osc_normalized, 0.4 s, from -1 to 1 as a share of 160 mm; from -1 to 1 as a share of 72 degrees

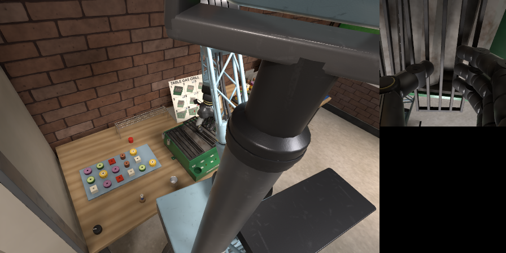R 564 -191 171, -1 0 -100, 29 -96 0, 32, tips 0 -26 176, 30 29 178, 0 29 178, -30 29 178. Base. Camera -126 310 947, 63 -37 -68, -43 -90 9

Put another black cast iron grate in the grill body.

[0.038, 0.123, -0.125, 0.001, -0.005, -0.064, 0.78, 0.000, 0.000, 0.000, 0.000, 0.000, 0.000, 0.000, 0.000, 0.000, 0.000, 0.000, 0.000, 0.000, 0.000, 0.000]
